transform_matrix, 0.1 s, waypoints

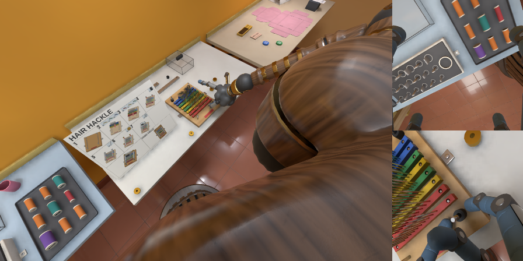R 523 -469 43, 49 12 -86, -83 -23 -51, 103, tips 0 -148 155, 27 1 179, 0 -26 114, -27 0 179. L 413 620 336, 0 0 -100, 50 -87 0, 195, tips 0 110 179, 110 0 179, 0 -110 179, -110 0 179. Base. Camera 87 -36 767, 40 -27 -88, -56 -83 0
right matrix: 0.262 -0.830 0.493 0.523 -0.965 -0.232 0.122 -0.469 0.013 -0.508 -0.861 0.043; gripper: 0.103; thumb: 0.000 -0.148 0.155; index: 0.027 0.001 0.179; middle: 0.000 -0.026 0.114; ring: -0.027 0.000 0.179
left matrix: 0.867 0.499 0.001 0.413 0.499 -0.867 -0.003 0.620 0.000 0.003 -1.000 0.336; gripper: 0.195; thumb: 0.000 0.110 0.179; index: 0.110 0.000 0.179; middle: 0.000 -0.110 0.179; ring: -0.110 0.000 0.179
base: 0.000 0.000 0.000

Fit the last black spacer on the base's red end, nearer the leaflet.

right matrix: 0.251 -0.833 0.493 0.523 -0.968 -0.222 0.118 -0.469 0.011 -0.507 -0.862 0.053; gripper: 0.101; thumb: 0.000 -0.150 0.152; index: 0.027 0.000 0.179; middle: 0.000 -0.026 0.113; ring: -0.028 0.000 0.179
left matrix: 0.871 0.491 -0.004 0.413 0.491 -0.871 0.000 0.621 -0.003 -0.002 -1.000 0.336
